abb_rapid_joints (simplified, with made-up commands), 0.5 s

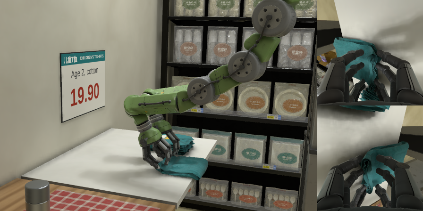R joints -13 27 19 34 146 128 -32, 475 -53 41, -43 12 -89, -90 -1 43, 29, tips 18 -23 147, 18 22 147, -18 22 147, -18 -23 147. L joints -12 26 19 34 146 129 -32, 473 58 41, -44 -12 -89, 90 0 -44, 29, tips 18 23 147, 18 -22 147, -18 -22 147, -18 22 147. Torso joints 838. Base. Camera 55 1399 544, 30 -93 -19, -95 -32 3
T_ROB_R: MoveAbsJ [-12.9,26.6,18.6,34.0,146.4,128.5,-31.7], v10, fine, tool0;
T_ROB_R: g_MoveTo 29.1;
T_ROB_R: Set_thumb [18.5,-22.9,146.8];
T_ROB_R: Set_index [18.4,22.2,146.6];
T_ROB_R: Set_middle [-18.4,22.1,146.5];
T_ROB_R: Set_ring [-18.4,-22.5,146.7];
T_ROB_L: MoveAbsJ [-12.3,26.1,19.4,33.6,146.4,128.8,-32.1], v10, fine, tool0;
T_ROB_L: g_MoveTo 29.2;
T_ROB_L: Set_thumb [18.5,22.8,146.5];
T_ROB_L: Set_index [18.4,-22.4,146.6];
T_ROB_L: Set_middle [-18.4,-22.4,146.6];
T_ROB_L: Set_ring [-18.4,22.4,146.6];
Set_torso [837.7];
Set_base [0.0,0.0,0.0];

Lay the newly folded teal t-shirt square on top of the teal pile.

T_ROB_R: MoveAbsJ [-13.0,26.5,18.9,34.3,146.3,128.5,-31.6], v10, fine, tool0;
T_ROB_R: g_MoveTo 34.4;
T_ROB_R: Set_thumb [18.5,-25.4,146.7];
T_ROB_R: Set_index [18.4,25.0,146.5];
T_ROB_R: Set_middle [-18.4,25.1,146.5];
T_ROB_R: Set_ring [-18.4,-25.9,146.7];
T_ROB_L: MoveAbsJ [-12.1,25.9,19.7,33.9,146.3,128.9,-32.2], v10, fine, tool0;
T_ROB_L: g_MoveTo 34.7;
T_ROB_L: Set_thumb [18.5,25.5,146.5];
T_ROB_L: Set_index [18.4,-25.1,146.5];
T_ROB_L: Set_middle [-18.4,-25.8,146.6];
T_ROB_L: Set_ring [-18.4,25.3,146.6];
